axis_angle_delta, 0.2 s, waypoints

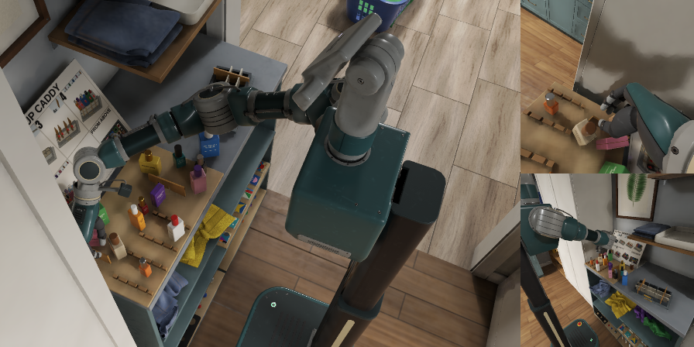R 544 167 92, -17 1 -98, 3 100 0, 16, tips 15 31 125, 24 63 125, 7 62 126, -10 41 66, -21 39 60. Base. Camera 42 571 1321, 15 -52 -84, -93 -36 6

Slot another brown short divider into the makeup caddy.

position: 0.0 -0.2 -0.7; gripper: 1.6; thumb: 0.0 0.0 0.0; index: 0.0 0.0 0.0; middle: 0.0 0.0 0.0; ring: 0.0 0.1 -0.1; little: 0.0 0.0 0.0
base: 0.0 0.0 0.0
